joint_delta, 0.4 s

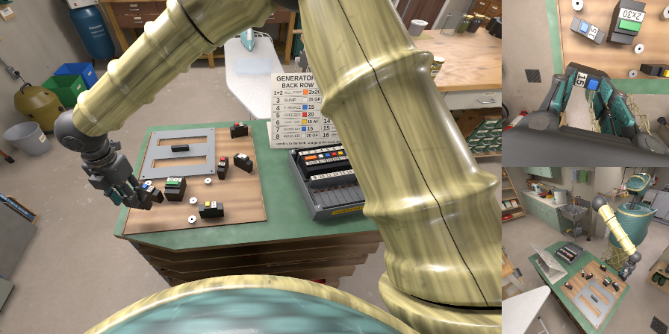R joints 125 -13 63 100 -56 -55 105, 498 330 1040, 1 0 -100, -19 -98 0, 41. Torso joints 717. Base. Head -1 48. Camera 129 -1 1564, 67 -1 -74, -2 -100 0

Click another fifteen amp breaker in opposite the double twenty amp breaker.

R505586509569473483372490 B500500500
